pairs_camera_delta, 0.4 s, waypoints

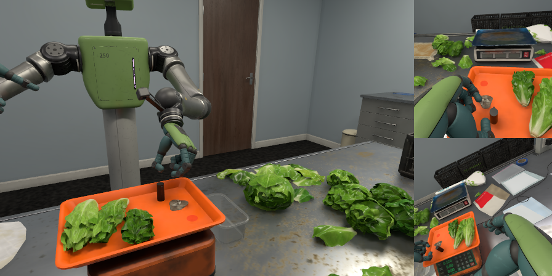R -431 -98 594, 79 55 26, -4 47 -88, 96, tips 15 -12 123, 21 106 124, 4 106 125, -13 107 122, -28 104 102. L -98 92 624, -32 93 -15, -79 -17 59, 18, tips 17 -24 106, 17 -70 107, 6 -43 74, -10 -40 66, -22 -39 60. Camera 436, 1 -96 -28

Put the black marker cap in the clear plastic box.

R: position x=+0 y=+0 z=+0 | L: position x=-14 y=+28 z=-8 grip=+1 thumb thumb_x=+0 thumb_y=+0 thumb_z=+0 index index_x=+0 index_y=+0 index_z=+0 middle middle_x=+0 middle_y=+0 middle_z=+0 ring ring_x=+0 ring_y=+0 ring_z=+0 little little_x=+0 little_y=+0 little_z=+0
